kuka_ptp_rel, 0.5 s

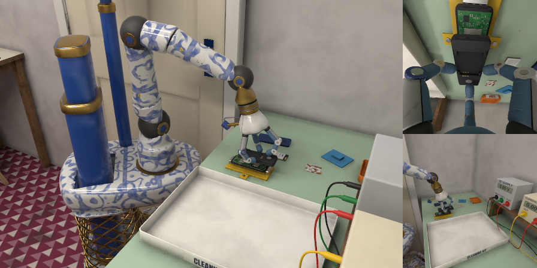R joints -32 -12 -62 121 -19 46 -46, 375 -245 62, 26 -22 -94, 88 45 13, 45, tips 0 -35 135, 28 18 134, -20 11 131. Torso joints 291. Base. Camera 54 -1119 698, 13 84 -52, 99 -16 -1

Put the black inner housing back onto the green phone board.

PTP_REL {A1 2.89, A2 -3.01, A3 3.99, A4 4.90, A5 -4.47, A6 -1.73, A7 4.57}
GRIP(32.4)
SET_thumb({thumb_x 0.0, thumb_y 0.4, thumb_z -0.5})
SET_index({index_x -0.8, index_y 0.3, index_z 0.0})
SET_middle({middle_x -0.1, middle_y 0.5, middle_z -0.2})
